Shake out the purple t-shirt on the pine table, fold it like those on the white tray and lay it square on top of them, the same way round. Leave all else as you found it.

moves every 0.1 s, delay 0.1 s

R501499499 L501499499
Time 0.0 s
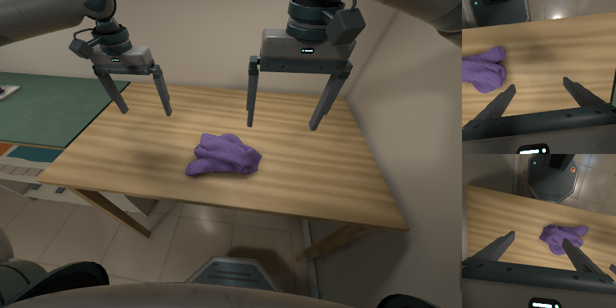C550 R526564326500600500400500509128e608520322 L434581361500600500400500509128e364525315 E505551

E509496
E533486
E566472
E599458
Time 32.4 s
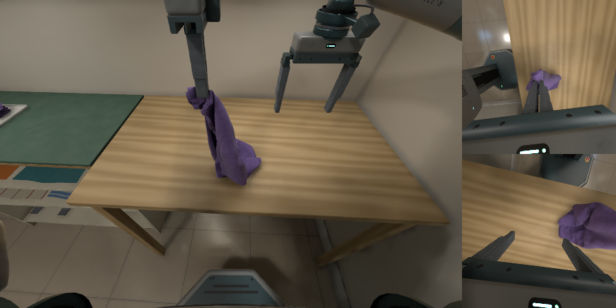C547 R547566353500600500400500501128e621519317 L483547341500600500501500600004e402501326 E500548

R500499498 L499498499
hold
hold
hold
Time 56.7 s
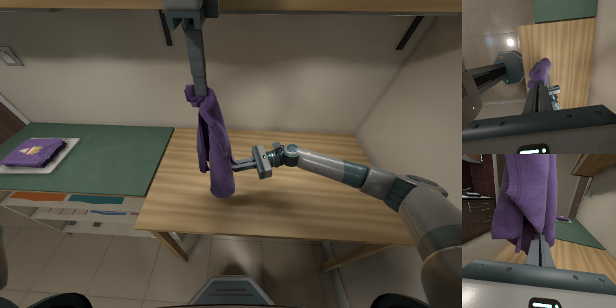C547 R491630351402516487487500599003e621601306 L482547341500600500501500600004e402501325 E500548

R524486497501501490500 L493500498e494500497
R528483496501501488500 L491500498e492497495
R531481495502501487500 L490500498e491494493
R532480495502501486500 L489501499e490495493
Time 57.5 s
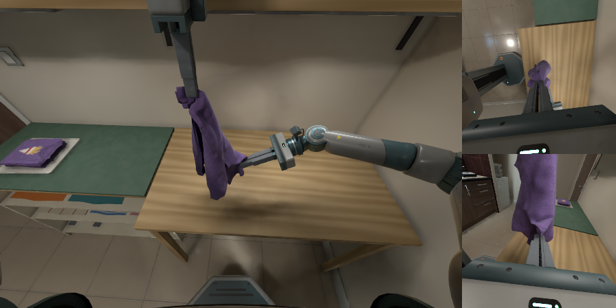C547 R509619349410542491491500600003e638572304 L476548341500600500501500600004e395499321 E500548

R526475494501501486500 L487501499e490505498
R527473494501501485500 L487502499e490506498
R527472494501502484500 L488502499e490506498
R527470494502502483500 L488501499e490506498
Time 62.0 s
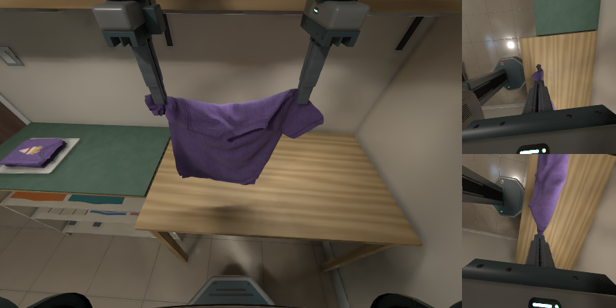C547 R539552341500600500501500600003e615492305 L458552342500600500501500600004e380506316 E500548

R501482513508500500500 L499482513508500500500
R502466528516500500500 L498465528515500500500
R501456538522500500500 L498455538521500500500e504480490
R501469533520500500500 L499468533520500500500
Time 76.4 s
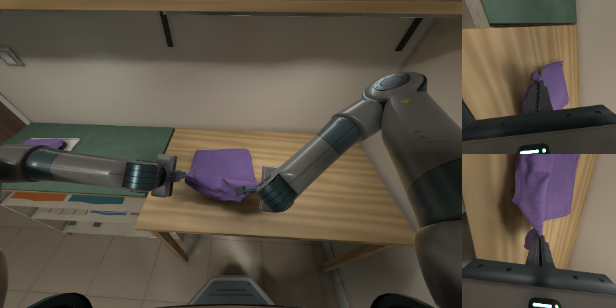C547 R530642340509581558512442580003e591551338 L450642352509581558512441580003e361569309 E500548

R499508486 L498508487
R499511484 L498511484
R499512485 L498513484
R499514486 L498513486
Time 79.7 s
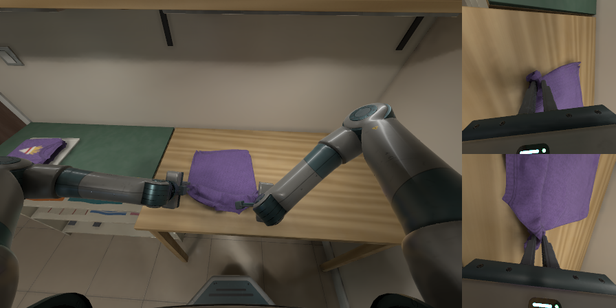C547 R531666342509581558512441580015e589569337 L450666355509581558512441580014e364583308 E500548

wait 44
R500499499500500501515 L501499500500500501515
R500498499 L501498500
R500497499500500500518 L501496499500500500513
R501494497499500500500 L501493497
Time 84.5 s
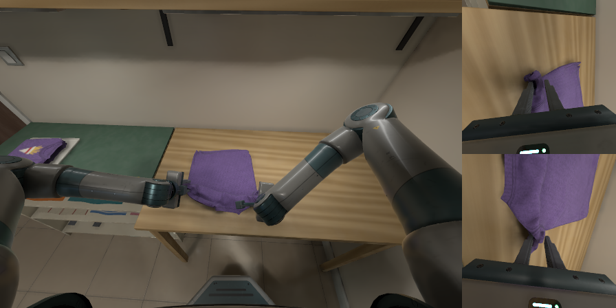C547 R531666342509581558512441580033e589569337 L450666355509581558512442580032e364583308 E500548

R500490495498500500500 L500490494498500500500
R500485491496500501500 L501485491496500501500
R501481489494500501500 L501480488494500501500
R501477486492500501500e509473501 L501476485492500502500
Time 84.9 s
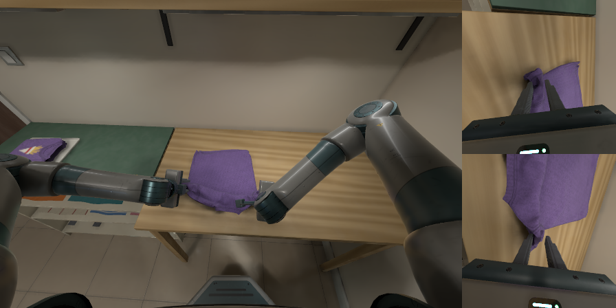C547 R531662340508583555512444582033e591565337 L450662353509583555512445582032e364580309 E500548

R501475485490500501503e509469500 L501474483491500502504
R500473486489500502500e512467498 L501474483490500502500
R500474487489500502500e514467497 L500475484489500502500
R500475489488497501500 L501475485488501502500
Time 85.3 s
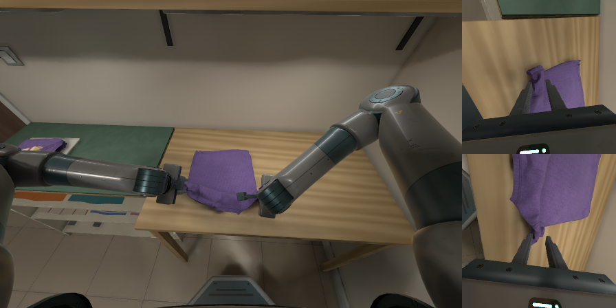C547 R531653336507589545513455588036e595554337 L450653347507589545513454588036e363572311 E500548

R501476491487494500505 L503475486486502503504
R500475492485490500500 L505475485484504503500
R500474493482488500500 L507474485482505504500
R499473494481487500500 L509473485481505504500e514467518
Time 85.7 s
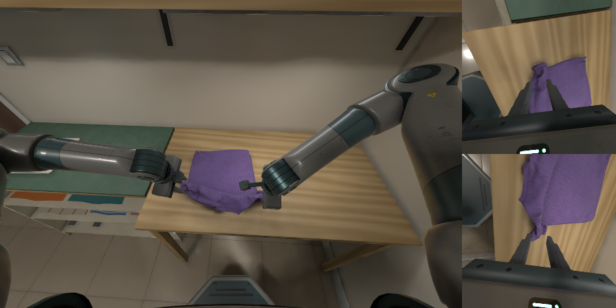C547 R531645333504595530504470595041e600541334 L451645343505596529518470594040e365563315 E500548

R499474494480487500504 L509474486481505504504
R498476494481487500500 L510476487482505504500
R498478495483488500500e506473492 L509478488484505503500
R498483496487491500500e503482495 L507483490487504502500
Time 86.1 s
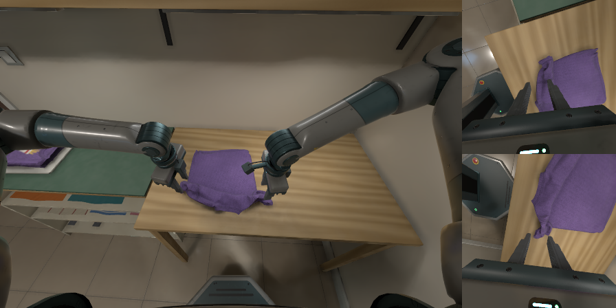C547 R530637332501600509490492599045e604529331 L454637338502600509525491597044e370554320 E500548

R499488497491494500500e502488497 L505488493491502502500
R499493497495496500500 L503493496495501501500
R500497498497498500500
hold
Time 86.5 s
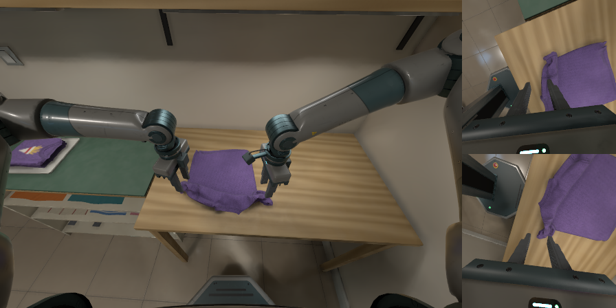C547 R530634331500600500484500599045e604526330 L455634337500600500527500596044e372551322 E500548

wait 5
R500499499
L499500499
hold
hold
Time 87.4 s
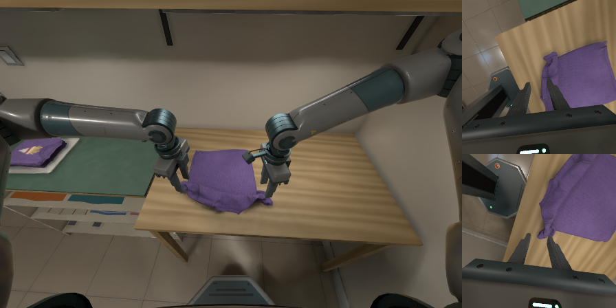C547 R530634331500600500484500599045e604526330 L455634337500600500527500596044e372551322 E500548

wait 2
R499502499501499501500 L503502499500501500500
R497506499501497501500 L505505498500502499500
R493512499501494502500 L509512498500503498500
R490518499501492503497 L512518498501503497497
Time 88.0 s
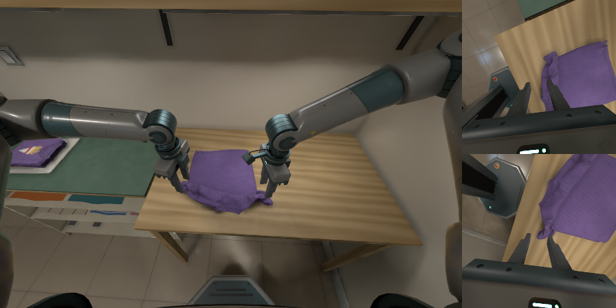C547 R529635331500600500482500598045e604528330 L455636337501600500528500596044e373553322 E500548

R487524499501490504500 L516524498502504497500
R485528500501488504500 L518528497502505496500
R484532499502487504500e488526510 L519531497502506496500
R484534499502487504500e489528509 L519533497502506496500
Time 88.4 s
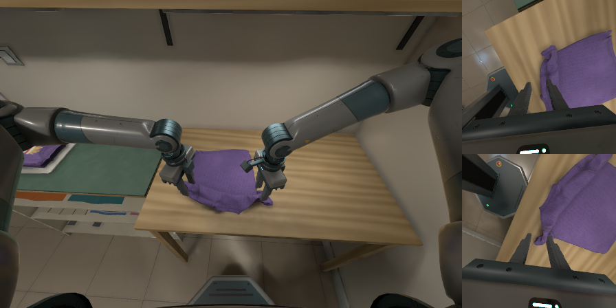C547 R525644331496600501470498595042e601536333 L460644336505600501533497594041e376560324 E500548

R485534499502488504500e489526508 L518533497502506496500
R487533499501490504500 L517533497501505496500
R490530499501492504500 L513531498501504497500
R492528499501494503500 L509528498501502497500
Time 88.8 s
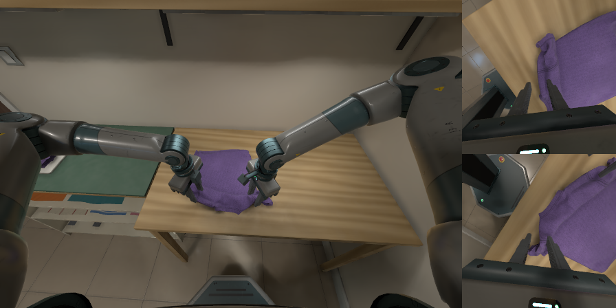C547 R520655331491600502458495591042e598545335 L466656336509600502539494592041e379568325 E500548

R495525499 L506525498
R498523499 L503522499
R500521499 L501521499
R501519499 L500519499
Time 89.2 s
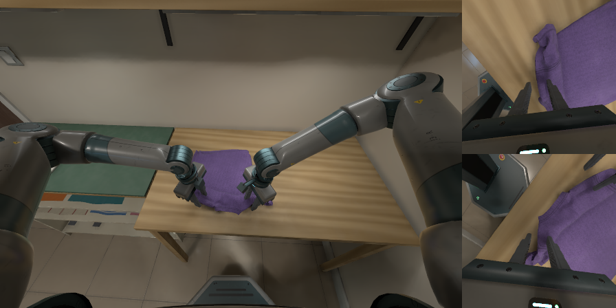C547 R518664331489599502454494589042e596552336 L468664335511599503540493592041e380574324 E500548

R501517499 L500517499e505507501
R500513499e501516499 L500513499e504505501
R500509499e504518497 L500509499
R500506499e506515497 L500505499
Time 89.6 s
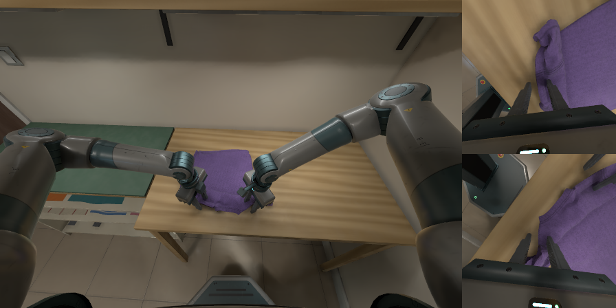C547 R518670331489599502454493589042e597557336 L468670335511599503540493592041e381576324 E500548

R501504499e504513497 L500503499
R500503499e502506499 L500502499
Re499503500
L500501499
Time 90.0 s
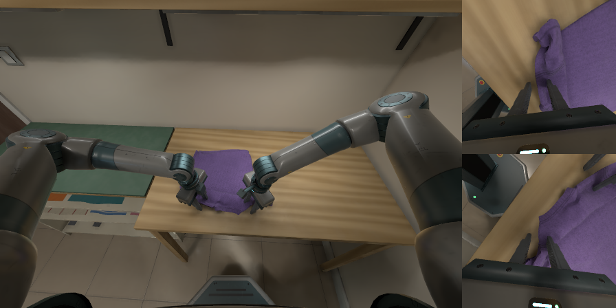C547 R518671332489599502454493589042e598560335 L468671336511599503540493592041e381576324 E500548

hold
hold
R501502499500500500489 L500501499500501500489
hold
hold
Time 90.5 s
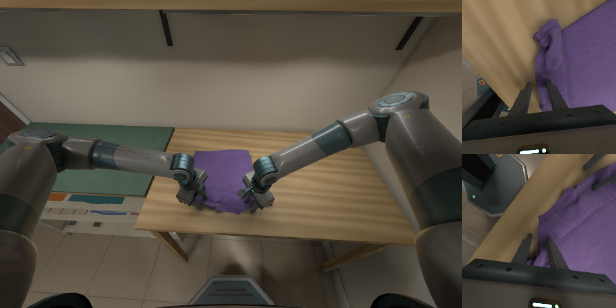C547 R518671332489599503454492589031e598560335 L468671336511599503540493591030e381576324 E500548

hold
hold
R501503498499500499489 L500501499500500500490
hold
L500502499500499501497
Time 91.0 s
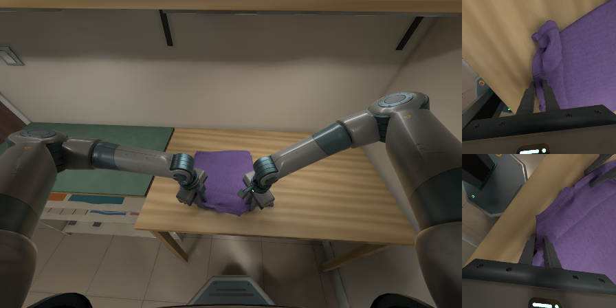C547 R518671332489599503454492589020e598560335 L468671336511599503540492591020e381576324 E500548

hold
hold
hold
hold
R501503498499500500490 L500501499499501500491
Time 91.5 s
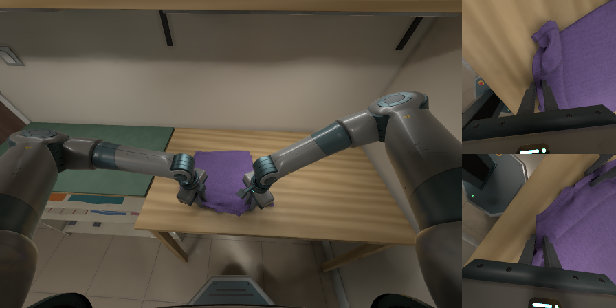C547 R518671332489599503454492588020e598560335 L468671336511599504540492592018e381577325 E500548

hold
hold
L500502498
hold
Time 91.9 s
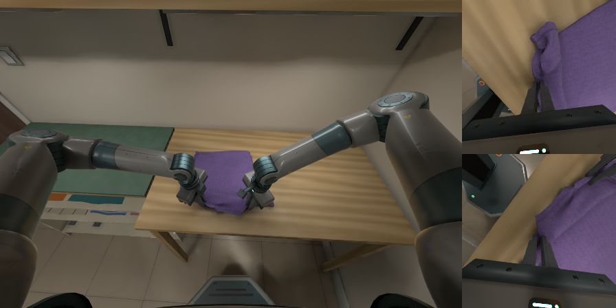C547 R518671332489599503454492588011e598560335 L468671336511599503540493591008e381576325 E500548

R501503497499500499494 L500502498500499500495
R501503497499500499494
hold
hold
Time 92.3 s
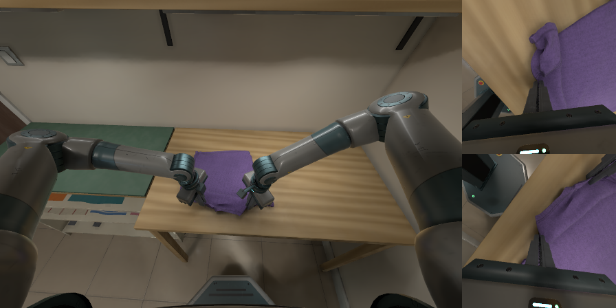C547 R518671332489599503454492588003e598560335 L468671336511599504540492592003e381577325 E500548

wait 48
R501499498 L499498498
R501494498 L499493499
R500486500 L498484499
R500478501 L498476500
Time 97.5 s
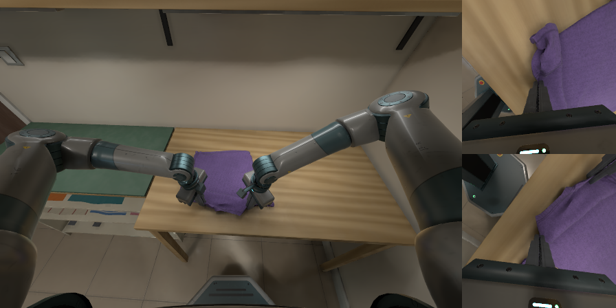C547 R518669332489599502454493588003e598558335 L468669336511599503540493592003e381575324 E500548

R499471502 L498470500
R498468501 L498469500
R497466504500501500500 L498467502
R498466506499502500500e501473499 L497466504499499501500e497487500
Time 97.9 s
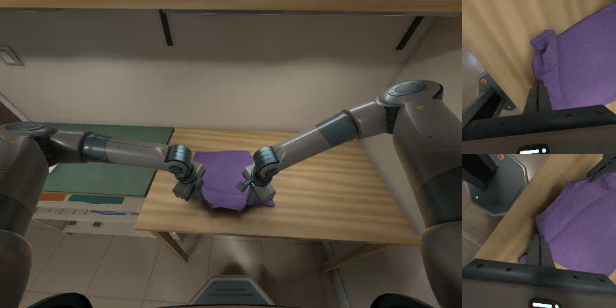C547 R517659333489599502454493589003e599551335 L467659336511599503540492592003e378569324 E500548

R497462510499504500500 L496462508499497501500e496475502
R497459513499506500500 L495459510498496501500e495470502
R496455516498508499500 L495454513498494500500e496465502
R496453518498510499500 L495453515498493500500
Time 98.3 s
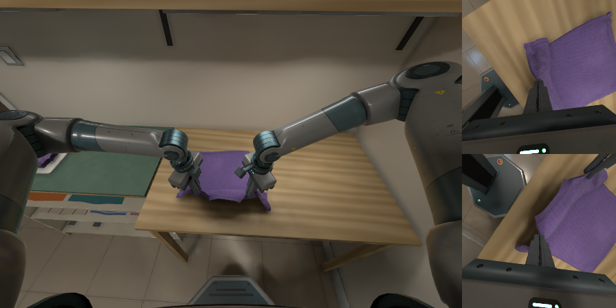C547 R516646337490599502460494591003e599541334 L466646339511599502536494593003e377561325 E500548

R496452520497511499500 L495452517498493501500
R496453521498511499500 L494453518497492501500
R496455521498511499500 L495455518497492501500
R496458520498510499500 L495457517497492501500
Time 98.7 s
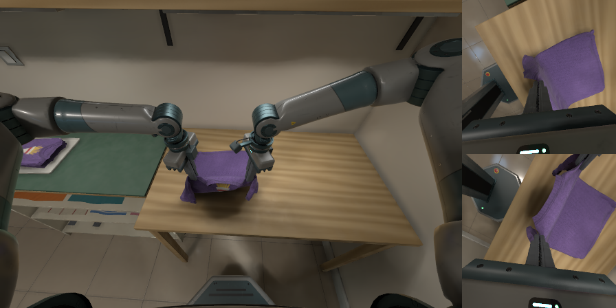C547 R515630344491600500472497596003e599531333 L464631346510600500527497596003e376551324 E500548

R496463517498509499500e497479497 L495462515498493501500
R497468514498508500500e496482497 L496467513499494501500
R498475511499507500500 L497476509499496501500
R499482508499505500500 L499483506499497501500
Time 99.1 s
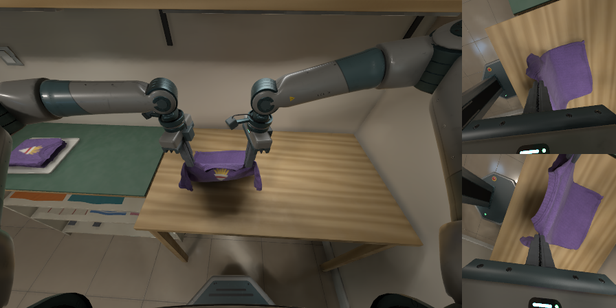C547 R514619350491600499481500598003e598524332 L462619351509600499520499598003e376544324 E500548

L500490503
L500495501500499500500
hold
R500499499
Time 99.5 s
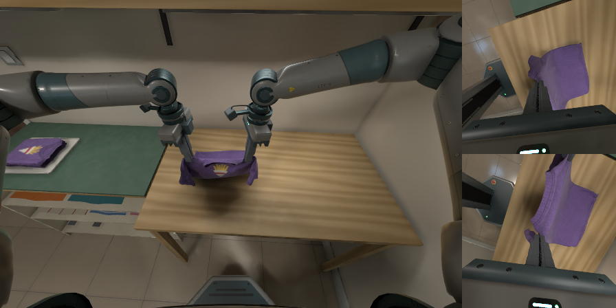C547 R513617351491600498484500599003e598523332 L462617352509600498519500598003e376543324 E500548

hold
hold
hold
hold
hold
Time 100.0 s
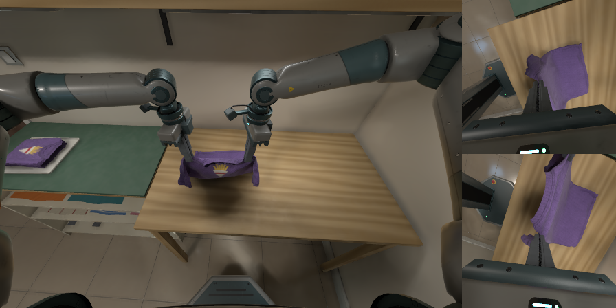C547 R513617351491600498484500599003e598523332 L462617352509600499519500598003e376543324 E500548

hold
hold
hold
hold
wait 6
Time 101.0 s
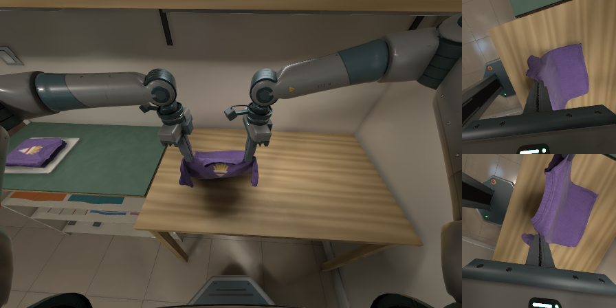C547 R513617351491600498484500599003e598523332 L462617352509600499519500598003e376543324 E500548

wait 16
R501501496501500500500 L501501496501500500500
R501503493503500499500 L501504493503500500500
R501508486506499499500 L500508486505501501500
R500511480508499499500 L500511481507501501500e493502496
R500516475510498499500 L499515475510501501500
